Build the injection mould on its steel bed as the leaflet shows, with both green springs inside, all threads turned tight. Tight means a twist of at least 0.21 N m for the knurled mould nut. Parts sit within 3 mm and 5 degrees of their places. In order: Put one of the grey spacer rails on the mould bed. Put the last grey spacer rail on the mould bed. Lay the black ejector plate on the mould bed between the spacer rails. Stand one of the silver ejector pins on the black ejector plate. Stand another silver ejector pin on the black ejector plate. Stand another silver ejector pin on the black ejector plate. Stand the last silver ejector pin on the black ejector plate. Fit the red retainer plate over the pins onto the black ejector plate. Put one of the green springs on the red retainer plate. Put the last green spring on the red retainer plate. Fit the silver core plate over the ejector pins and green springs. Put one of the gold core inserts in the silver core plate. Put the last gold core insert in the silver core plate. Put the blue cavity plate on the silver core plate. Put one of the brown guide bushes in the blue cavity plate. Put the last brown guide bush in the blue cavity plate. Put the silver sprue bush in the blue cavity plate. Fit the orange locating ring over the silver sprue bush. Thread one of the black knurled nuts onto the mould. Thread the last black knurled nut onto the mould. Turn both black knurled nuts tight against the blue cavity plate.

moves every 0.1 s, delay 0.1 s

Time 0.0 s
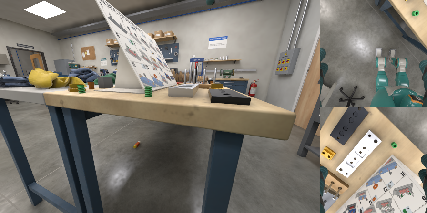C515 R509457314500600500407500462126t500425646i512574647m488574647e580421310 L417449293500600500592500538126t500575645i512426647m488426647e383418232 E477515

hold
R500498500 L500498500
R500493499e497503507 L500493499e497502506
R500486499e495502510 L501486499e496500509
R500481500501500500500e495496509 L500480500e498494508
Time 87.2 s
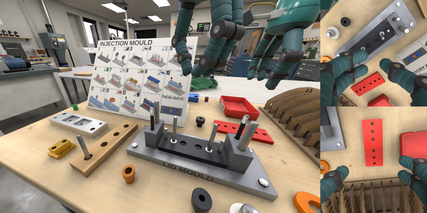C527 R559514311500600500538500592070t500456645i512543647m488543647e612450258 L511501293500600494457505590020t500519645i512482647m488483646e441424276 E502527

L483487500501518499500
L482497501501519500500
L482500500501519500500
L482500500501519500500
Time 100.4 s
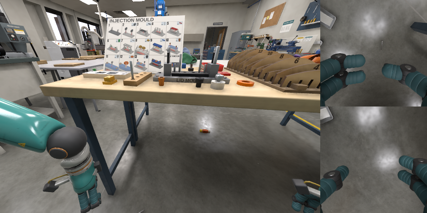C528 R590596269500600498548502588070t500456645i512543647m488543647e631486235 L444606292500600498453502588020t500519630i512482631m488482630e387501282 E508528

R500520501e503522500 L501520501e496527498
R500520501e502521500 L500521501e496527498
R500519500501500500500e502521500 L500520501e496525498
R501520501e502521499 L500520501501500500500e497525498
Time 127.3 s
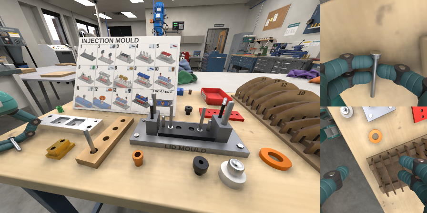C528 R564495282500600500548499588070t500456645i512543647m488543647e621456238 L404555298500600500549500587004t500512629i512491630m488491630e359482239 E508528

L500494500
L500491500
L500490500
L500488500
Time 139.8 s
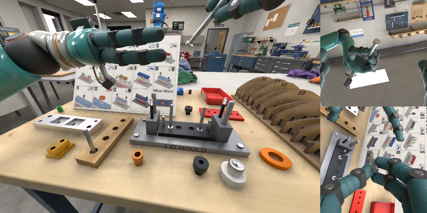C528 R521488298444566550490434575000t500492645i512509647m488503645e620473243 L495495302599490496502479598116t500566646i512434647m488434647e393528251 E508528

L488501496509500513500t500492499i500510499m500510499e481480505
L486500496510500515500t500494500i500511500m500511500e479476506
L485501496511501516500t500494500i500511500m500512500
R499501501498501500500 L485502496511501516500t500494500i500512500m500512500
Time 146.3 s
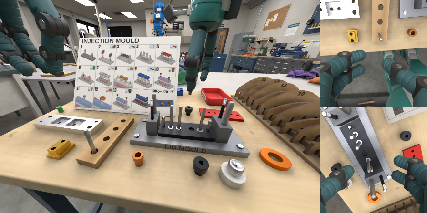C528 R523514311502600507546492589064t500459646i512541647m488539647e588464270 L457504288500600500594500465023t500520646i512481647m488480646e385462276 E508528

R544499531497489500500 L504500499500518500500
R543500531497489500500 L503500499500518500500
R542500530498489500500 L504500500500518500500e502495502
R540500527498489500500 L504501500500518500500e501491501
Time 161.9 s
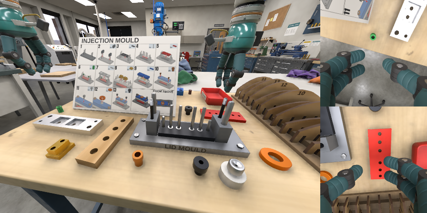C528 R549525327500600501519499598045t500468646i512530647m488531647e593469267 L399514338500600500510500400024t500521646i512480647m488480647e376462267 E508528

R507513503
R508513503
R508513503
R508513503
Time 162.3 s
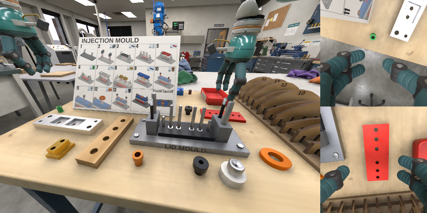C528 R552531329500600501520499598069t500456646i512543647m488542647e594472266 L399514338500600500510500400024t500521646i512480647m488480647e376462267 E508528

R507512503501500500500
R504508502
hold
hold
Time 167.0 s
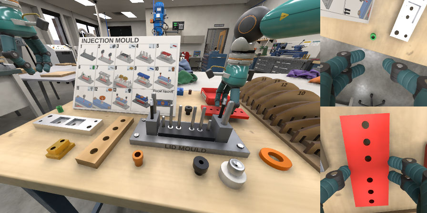C528 R554545330500600502520498598051t500459645i512527646m488527646e594479266 L399513338500600500510500400024t500521646i512480647m488480647e376462267 E508528

hold
R500500500
R500497500
R500487500
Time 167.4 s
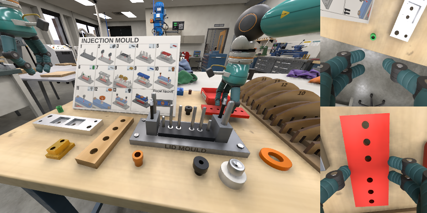C528 R554545330500600502520498598051t500459645i512527646m488527646e594479266 L399514338500600500510500400024t500521646i512480647m488480647e376462267 E508528

R500473500
R498459498
R494451495
R483454489499499500500
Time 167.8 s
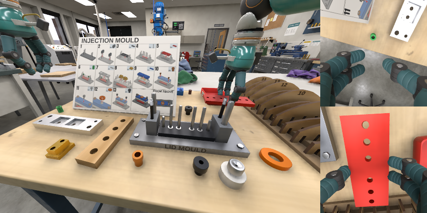C528 R553529329500600502520498598051t500459645i512527646m488527646e595471266 L399513338500600500510500400024t500521646i512480647m488480647e376462267 E508528

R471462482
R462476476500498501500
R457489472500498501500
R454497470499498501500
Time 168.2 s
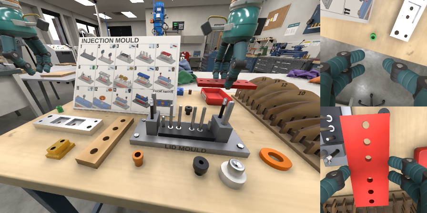C528 R538518319500600502518498598051t500459645i512527646m488527646e593466267 L399514338500600500510500400024t500521646i512480647m488480647e376462267 E508528

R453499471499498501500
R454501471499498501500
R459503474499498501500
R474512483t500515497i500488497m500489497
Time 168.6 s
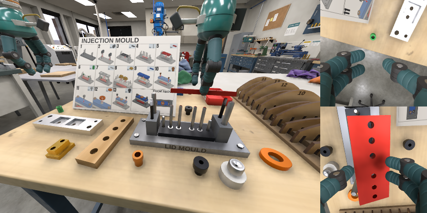C528 R518518307499600502515499599029t500472644i512518644m488518644e585466271 L399514338500600500510500400024t500521646i512480647m488480647e376462267 E508528

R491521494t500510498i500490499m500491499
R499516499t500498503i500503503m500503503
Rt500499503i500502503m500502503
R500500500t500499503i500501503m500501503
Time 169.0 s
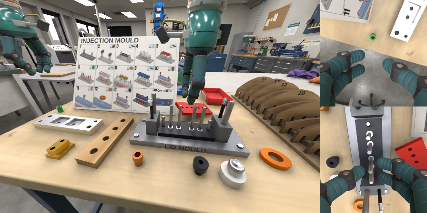C528 R516524306498600501514499599022t500476645i512515646m488516646e584469271 L399514338500600500510500400024t500521646i512480647m488480647e376462267 E508528

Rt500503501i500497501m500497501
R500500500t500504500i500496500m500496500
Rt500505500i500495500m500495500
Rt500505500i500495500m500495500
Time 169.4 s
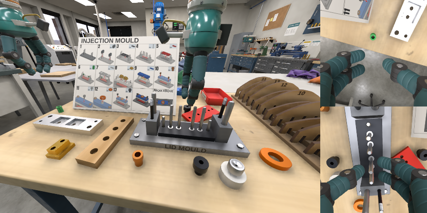C528 R516524306498600501514499599015t500480645i512512647m488513646e584469271 L399514338500600500510500400024t500521646i512480647m488480647e376462267 E508528

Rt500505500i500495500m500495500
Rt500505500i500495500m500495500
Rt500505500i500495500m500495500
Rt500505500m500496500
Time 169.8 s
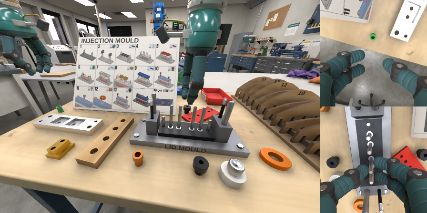C528 R516524306498600501514499599004t500486645i512506647m488507647e584469272 L399514338500600500510500400024t500521646i512480647m488480647e376462268 E508528

R501500502500501500500t500496500i500510500m500509500
R506500507500505500500t500486500i500520500m500519500
R512500514500511500500t500478500i500523500m500524500
R517500520499515500500t500474500i500527500m500528500
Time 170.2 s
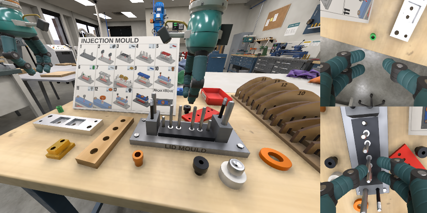C528 R518524309498600501522499597027t500476646i512520647m488520647e585469271 L399514338500600500510500400024t500521646i512480647m488480647e376462268 E508528

R520500524499518500500t500480500i500523500m500523500
R522500525500519499500
R522500526500519499500
R522500526500519500500
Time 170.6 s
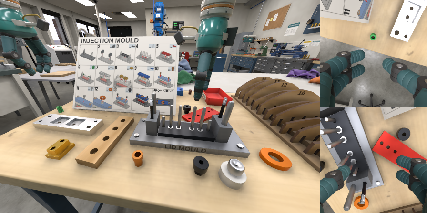C528 R527524319499600501548500588068t500457646i512542647m488542647e585469271 L399514338500600500510500400024t500521646i512480647m488480647e376462268 E508528

R521503525500519500500
R520512524500518499500
R516522520500515499500
R510526511500509500500
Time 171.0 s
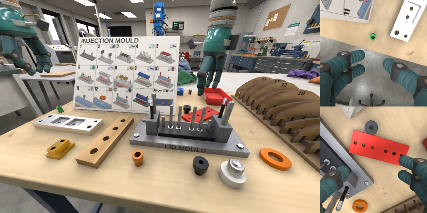C528 R536529329500600500569500572069t500456646i512543647m488543647e583471272 L399514338500600500510500400024t500521646i512480647m488480647e376462267 E508528

R504523505500509500500
R501513501500525500500
R499503500500541500500
R500499500500547500500
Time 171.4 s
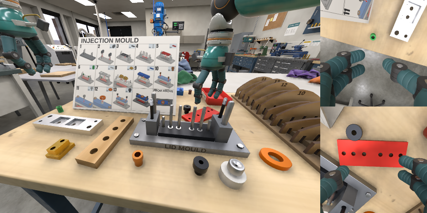C528 R537535330500600500590500543069t500456646i512543647m488543647e583474272 L399514338500600500510500400024t500521646i512480647m488480647e376462267 E508528

R500500500500549500500 L500500500
R500500500500549500500
R500500500500548501500
R500500500500548501500
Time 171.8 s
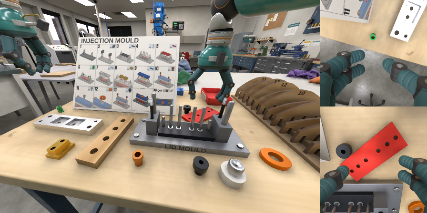C528 R537535330500600500596500472069t500456646i512543647m488543647e583475271 L399514338500600500510500400024t500521646i512480647m488480647e376462267 E508528

R500500500500549500500
R500500500499549500500
R500501500499543501500
R500500500500524501500
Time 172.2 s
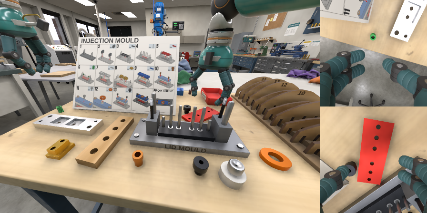C528 R537535331500600500556500417069t500456646i512543647m488543647e583475272 L399514338500600500510500400024t500521646i512480647m488480647e376462267 E508528

R500500500500508500500
hold
hold
R499512499500500500500
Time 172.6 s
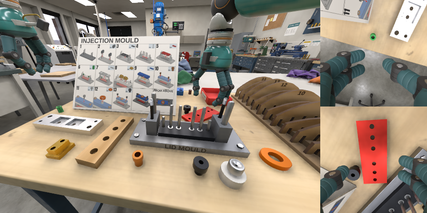C528 R537535331500600500550500413069t500456646i512543647m488543647e583475272 L399514338500600500510500400024t500521646i512480647m488480647e376462267 E508528

R498524499
R498531499500501500500
R499530500
R499525500
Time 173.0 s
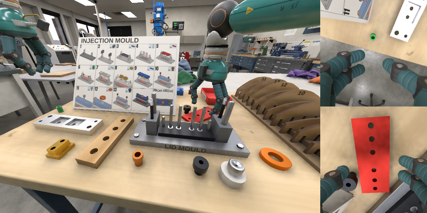C528 R536547330500600500549500413070t500456646i512543647m488543647e582481271 L399514338500600500510500400024t500521646i512480647m488480647e376462267 E508528

R500518500
R501509500
R500503500
hold
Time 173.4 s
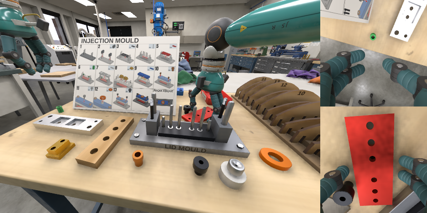C528 R536551330500600500549500413070t500456646i512543647m488543647e581484271 L399514338500600500510500400024t500521646i512480647m488480647e376462268 E508528

hold
Rt500504500i500496500m500496500
Rt500505500i500495500m500495500
hold
Rt500505500i500495500m500495500
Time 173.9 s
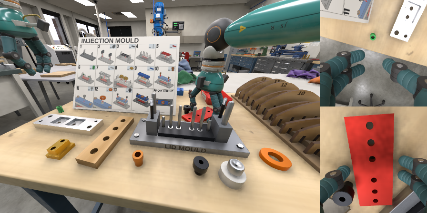C528 R536551330500600499549499413065t500460646i512542646m488542646e581484271 L399514338500600500510500400024t500521646i512480647m488480647e376463268 E508528

Rt500505500i500495500m500495500
Rt500505500i500495500m500495500
Rt500501499i500499500m500499500
Rt500505499i500496500m500496500
Rt500511497i500492499m500492499
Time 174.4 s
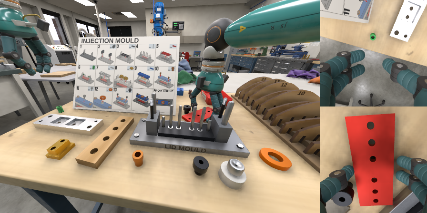C528 R536551330500600500549499413059t500464645i512540646m488540646e581484271 L399514338500600500510500400024t500521646i512480647m488480647e376462268 E508528

R500502500t500515497i500488499m500488499
hold
Rt500514497i500487499m500487499
Rt500514497i500487499
Rt500515497
hold
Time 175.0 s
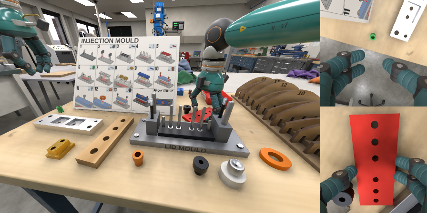C528 R536551330500600500549500413051t500469645i512537646m488536646e581484271 L399514338500600500510500400024t500521646i512480647m488480647e376462268 E508528

hold
R502501501
R506499501
R513497502
R518495503500498500500
R521493503500497500500
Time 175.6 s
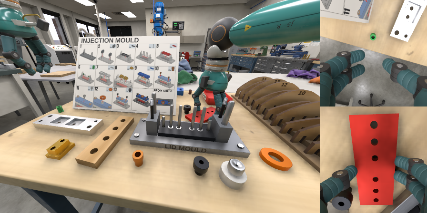C528 R541550331500600500550500413044t500472644i512534646m488534646e584483270 L399513338500600500510500400024t500521646i512480647m488480647e376462267 E508528

R523495501500497500500t500513497i500487498m500487498
R525495500500496500500t500514496i500488498m500488498
R525494498500495500500
R526494496500495500500t500515496
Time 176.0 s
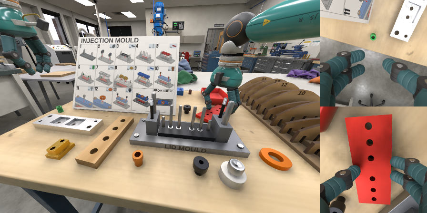C528 R551548331500600500555500416041t500473645i512531646m488531646e590481267 L399513338500600500510500400024t500521646i512480647m488480647e376462267 E508528

R527495495500495500500i500490498
R528496493500494500500
R527496490500494500500
R522496484500493499500
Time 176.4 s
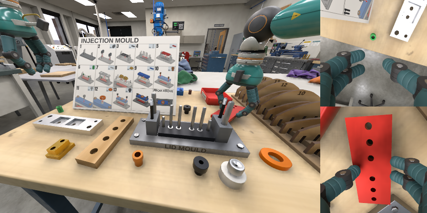C528 R563546328500600500562500421041t500473645i512530646m488531646e599479262 L399514338500600500510500400024t500521646i512480647m488480647e376462267 E508528

R515497478500492499500
R508498473500492500500
R503498471499492500500
R500499471499493500500
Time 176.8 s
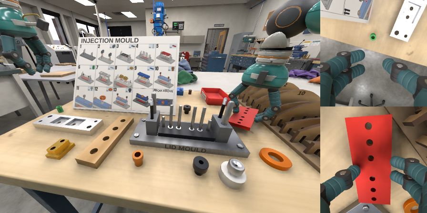C528 R568545317501600501570500429042t500472646i512532646m488530646e609478255 L399514338500600500510500400024t500521646i512480647m488480647e376462267 E508528

R497500470499493501500i500488498m500489498
R497501471500494500500t500509498i500490499m500491499
R496501472500495500500t500495504i500501502m500501502
R497501482499497500500t500496504i500499502m500500502
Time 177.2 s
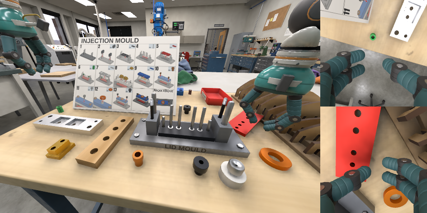C528 R566545305500600501577500436012t500489642i512518645m488518645e615477248 L399514338500600500510500400024t500521646i512480647m488480647e376462268 E508528

R499501494t500497504i500499502m500499502
hold
R500500500500500500500t500503500i500496500m500496500
Rt500505500i500495500m500495500
